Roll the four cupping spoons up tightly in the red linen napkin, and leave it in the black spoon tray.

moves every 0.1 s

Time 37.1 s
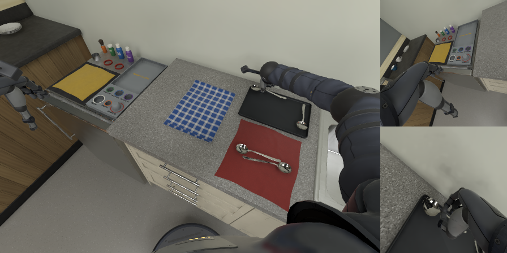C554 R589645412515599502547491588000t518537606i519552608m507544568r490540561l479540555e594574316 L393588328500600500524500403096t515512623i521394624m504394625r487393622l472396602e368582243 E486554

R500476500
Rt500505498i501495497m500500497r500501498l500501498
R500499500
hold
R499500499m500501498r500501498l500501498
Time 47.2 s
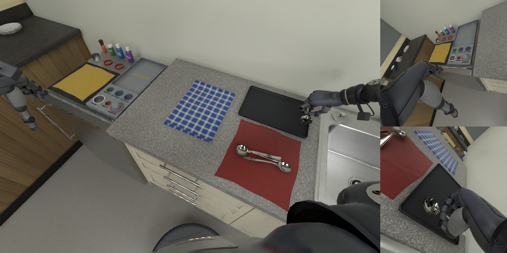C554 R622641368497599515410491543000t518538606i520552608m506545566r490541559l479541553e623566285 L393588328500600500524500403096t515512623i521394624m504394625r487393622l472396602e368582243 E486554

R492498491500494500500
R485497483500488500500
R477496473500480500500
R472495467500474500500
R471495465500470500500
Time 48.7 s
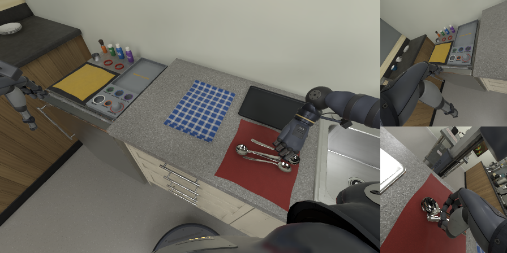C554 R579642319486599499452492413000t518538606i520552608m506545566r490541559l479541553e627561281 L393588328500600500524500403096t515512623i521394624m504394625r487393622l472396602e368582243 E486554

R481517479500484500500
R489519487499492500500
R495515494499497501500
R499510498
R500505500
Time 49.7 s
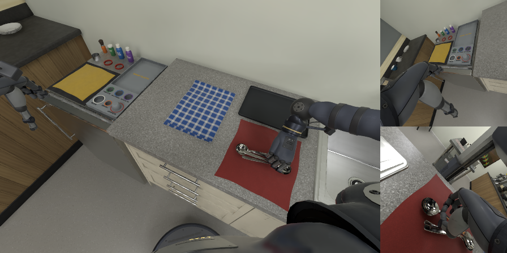C554 R575649314485599496463491408000t518538606i520552608m506545566r490541559l479541553e625566283 L393588328500600500524500403096t515512623i521394624m504394625r487393622l472396602e368582243 E486554

hold
hold
Rr500501500
Rt500501499i500498499
Rt500499500i500501500r500499500
Rt500498500i500502500r500499500
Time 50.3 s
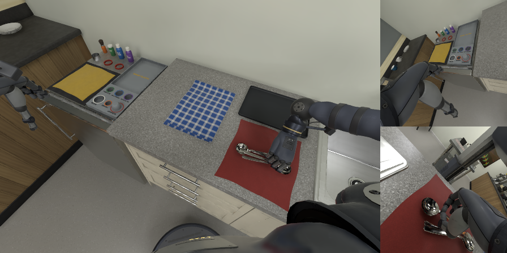C554 R575649314485599496463491408000t518537606i519552608m506545566r491541559l479541553e625566283 L393588328500600500524500403096t515512623i521394624m504394625r487393622l472396602e368582243 E486554

Rt500496500i500504500
Rt500495500i500505500
Rt500490500i499512500m500499503r500500502l500499502
Rt499493500i498510499m500499505r500500504l500500503
Rt499497500m500500505l500500503
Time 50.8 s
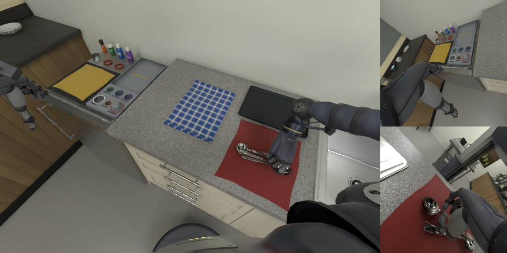C554 R575649314485599496463491408010t518528606i519563608m506544569r491540561l479540555e625566283 L393588328500600500524500403096t515512623i521394624m504394625r487393622l472396602e368582243 E486554

Rm500500504r499500504l500500503
Rm500500503
R500498501
R500495501r500500501l500499501
R501488506501501500500r500500501
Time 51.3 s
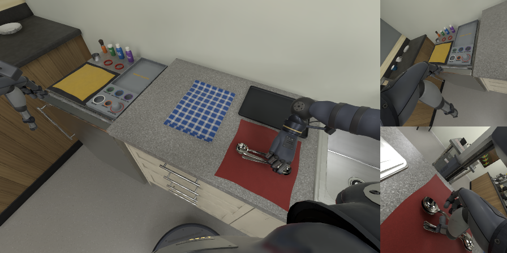C554 R575648314485599496463491408011t517529606i518566608m506543574r490540565l478540558e625565283 L393588328500600500524500403096t515512623i521394624m504394625r487393622l472396602e368582243 E486554

R501482513501503500500
R498480523500508500500l501500501
R494480531500514500500
R489483535500521500500
R486485535500527500500
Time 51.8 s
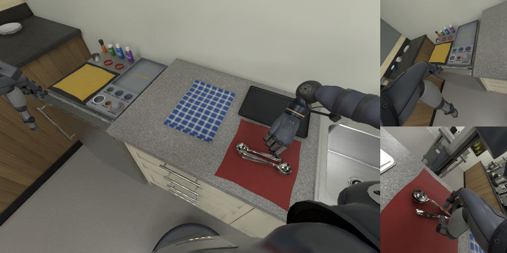C554 R573638327485599500444492417011t517529606i518566608m506543574r490540566l479540559e624565285 L393588328500600500524500403096t515512623i521394624m504394625r487393622l472396602e368582243 E486554

R484486533501530501500
R484485533501530501500
R485486531501529501500
R485487530501527501500
R488490523501521500500
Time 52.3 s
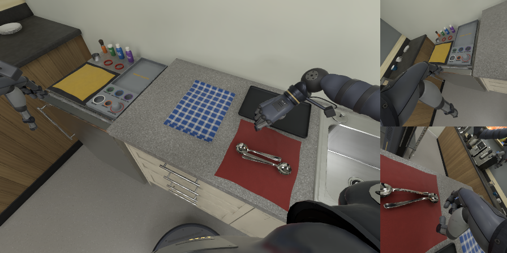C554 R564631345486599508410491457011t517529606i518566608m506543574r490540566l479540559e623565286 L393588328500600500524500403096t515512623i521394624m504394625r487393622l472396602e368582243 E486554

R492493515501514500500
R496497508501507500500
hold
R500500500
R501500499500500500500
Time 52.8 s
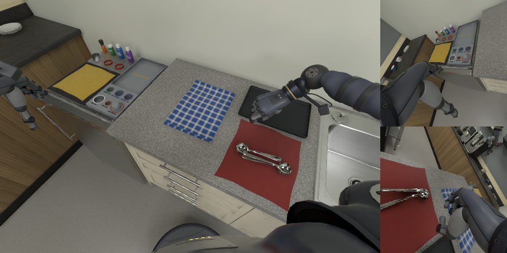C554 R562629349488599511405492469011t517529606i518566608m506543574r490540566l479540559e623565287 L393588328500600500524500403096t515512623i521394624m504394625r487393622l472396602e368582243 E486554

hold
B500500495
B499500486
B498500473
L502499500 B498500462
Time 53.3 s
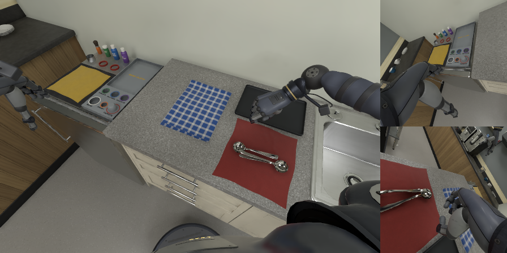C554 R563629349488599511405492469011t517529606i518566608m506543574r490540566l479540559e624564286 L394588328500600500524500403096t515512623i521394624m504394625r487393622l472396602e368582243 E486554

R502500499 B497500451
L502500501 B496500442
B496500435
R501500499 B496500429
L500499500 B495500424
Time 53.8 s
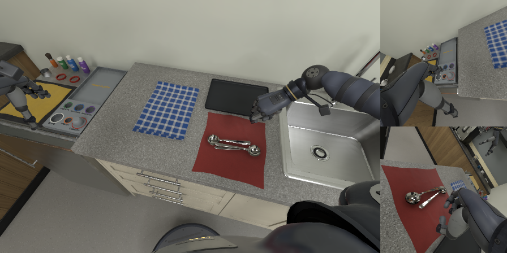C554 R563629349488599511405492469011t517529606i518566608m506543574r490540566l479540559e623564286 L394588328500600500524500403096t515512623i521394624m504394625r487393622l472396602e368582243 E486554

B495500421
B495500421
L501500500 B495500423
B495500425
B496500430
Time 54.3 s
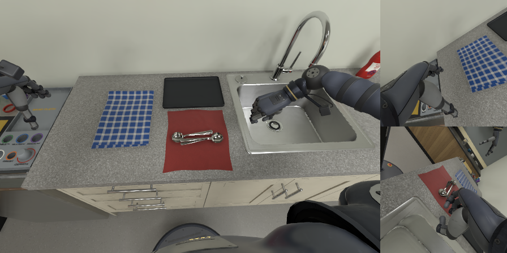C554 R563629349488599511405491469011t517529606i518566608m506543574r490540566l479540559e623564286 L394588328500600500524500403096t515512623i521394624m504394625r487393622l472396602e368582244 E486554

L499500499 B496500437
B497500445
L499500499 B497500454
R499499500 L499500499 B498500465
B498500477
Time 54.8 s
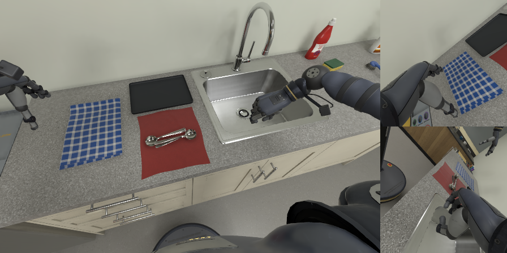C554 R563629349488599511405491469011t517529606i518566608m506543574r490540566l479540559e623564286 L394588328500600500524500403096t515512623i521394624m504394625r487393622l472396602e368582243 E486554

R498499500 L498500499 B499500489
R498500501
R498500501 L498500499
hold
hold
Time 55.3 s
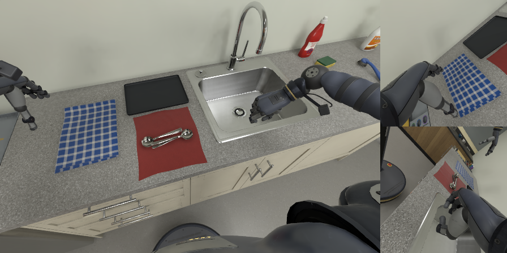C554 R562629349488599511405492469011t517529606i518566608m506543574r490540566l479540559e623565287 L393588328500600500524500403096t515512623i521394624m504394625r487393622l472396602e368582243 E486554

hold
Ri500500501m500500501
Rt501496506i499506508m500501505r500499502
Rt501484515i499519516m499508528r500499518l501497508
Rt500469517i501532515m498534546r498514543l500502530
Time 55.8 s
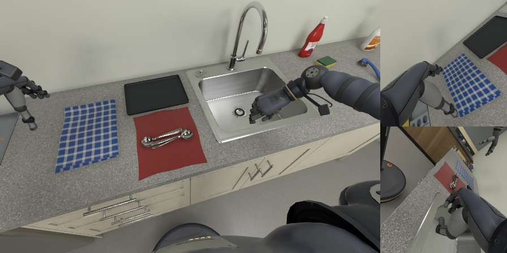C554 R562629349488599511405492469020t518524613i516574617m506544583r490538571l479539561e623565287 L393588328500600500524500403096t515512623i521394624m504394625r487393622l472396602e368582243 E486554

Rt500466511i504532508m498558543r495552552l496530547
Rt498476503m499554523r497565536l492558537
Rt498489499i503507499m500531505r500546513l491561512
Rt498496499i501502500m500512499r502523499l496537494
Rt499498499r501509498l500512495
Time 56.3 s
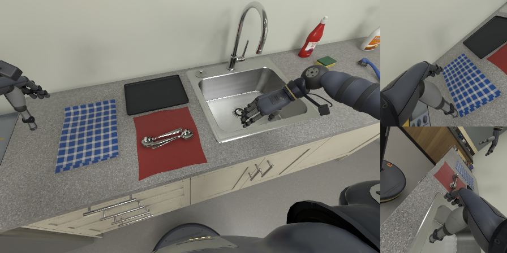C554 R562629349488599511405492469096t516489624i521605624m504604626r487601623l471599605e623565287 L393588328500600500524500403096t515512623i521394624m504394625r487393622l472396602e368582243 E486554

Rl501505497
R499500499500501500500t499505501i500490501m500494500r500495499l501494503 L501501499t500495501i500505501m500506500r500506500l500504502
R495501497499504500500t500514501i500489501m500488500r500488500l500490505 L506505498t500489501i500512501m500512500r500512500l500509505
R489502494499508499500t500516501i500487500m500488500r500488500l500490504 L513510495499501500500t500489501i500513501m500512500r500512500l500508504
R481503489498514498500t500513500i500489500m500488500r500488500l500490502 L522517492498502500500t500487500i500512500m500512500r500512500l501506503
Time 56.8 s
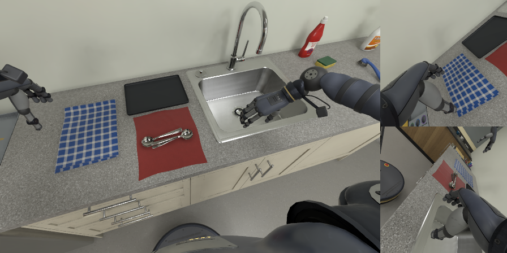C554 R560630348489599510403492475079t515500624i521594625m504596625r488595622l472592608e624564286 L396590327500600499523499403082t515502624i521406626m504404625r488404622l472403606e368583243 E486554

R474504485497519498500t500512500i500488500m500488500r500488500l500487501 L529523489498502500500t500488500i500511500m500512500r500512500l501508503
R470505483497521498500t500514500i500488500m500488500r500488500l500487500 L533527488498502499500t500488500i500511500m500512500r500512500l500508502
R469505482496522498500t500513500i500488500m500488500r500488500l500495500 L535528488498503499500t500487500i500511500m500512500r500512500l500510502
R469505482496523498500t500509500i500495500m500489500r500490500l500496500 L536528488498503500500t500489500i500511500m500511500r500511500l500513500
R468505483496523498500t500502500i500495500m500495500r500495500 L536528488498503500500t500497500i500502500m500501500r500506500l500509500
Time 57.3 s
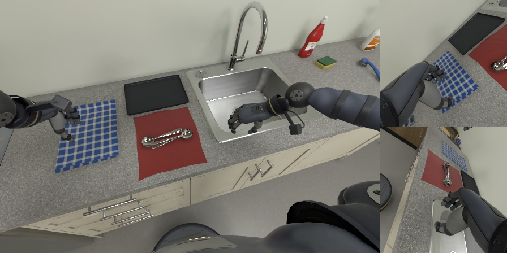C554 R545633339497600507401496514043t515519624i521576625m504578625r488577622l472578609e625562283 L413604321500600496519496402046t515484624i521423626m504422625r488422622l472417609e372590243 E486554

R468505483496523498500t500502500m500496500r500497500 L536528487498502499500t500502500i500501500m500501500r500501500l500504500
R468505482496523498500t500503500i500496500m500499500 L536529487498502499500t500498500i500502500m500503500r500502500l500502500
R469505482496524497500t500499500i500499500 L535529487497503500500l500502500
R469506483496524497500t500504500i500497500m500499500 L535528487497503500500t500495500
R469506484497524498500t500499500i501500500 L536528488498502499500t501488498i500507499m500503499
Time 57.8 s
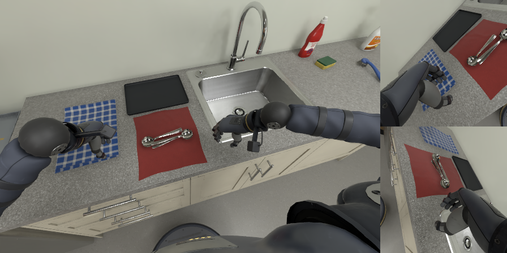C554 R528636329504600499416504553038t515520624i521573625m504574625r488574622l472576609e621571289 L433619314501600491514491401039t515481624i521426626m504427625r488426622l472424609e380601244 E486554

R469505484497524498500 L536528488498503499500t500499500i500501500m499500500
R469505484497523498500t500499500i500501500e469536520 L535528488498503500500i500499500m500499500
R469505485497523497500e464538521 L535528488498502500500
R470506485497522497500e460537519 L534529488498502499500
R474509486497520498500e462534514 L529528489498502499500
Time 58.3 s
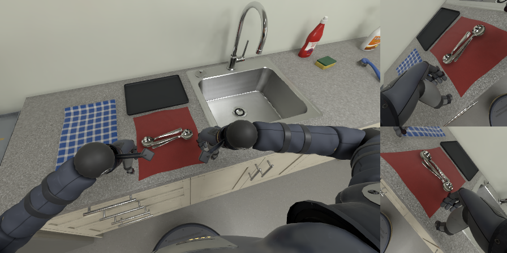C554 R512639320506599491445511583038t515520624i521573625m504574625r488574622l472576609e604590299 L452635307501599488510488401038t515479624i521427625m504426625r488426622l472424609e391611245 E486554

R481514489497515498500 L521527492499502500500
R488518493498509499500 L514526495499501500500
R495520497 L507524497
R500519499500501500500 L502520499
R500514499 L500514499
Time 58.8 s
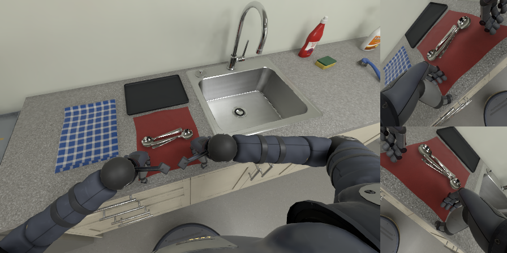C554 R506647317506599487459514590038t515520624i521573625m504574625r488574622l472576609e595599299 L458647304501599486508486401038t515480624i521427625m504426625r488426622l472424609e395616242 E486554

R500510499 L500509499
R500506498 L500506498
R502504495 L500504496
R503504492i501502500 L501504492
R503503491 L502503491m500501500
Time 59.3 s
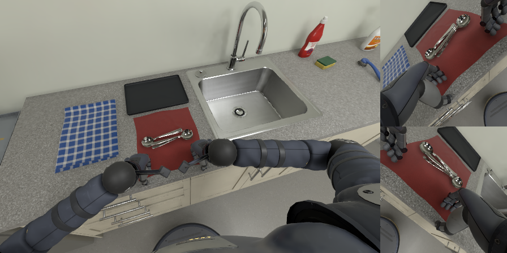C554 R506650316505599489459512590038t515520624i521573625m504573625r488574622l472576609e596600298 L459650303501599487508487401038t515480624i521427625m504426625r488426622l472424609e395616240 E486554

R503502491 L502502491
R503500493 L501500493
R502495497i500500501 L500495496
R500488502 L500488501499501500500e498496508
R498480508 L498480507e499494514
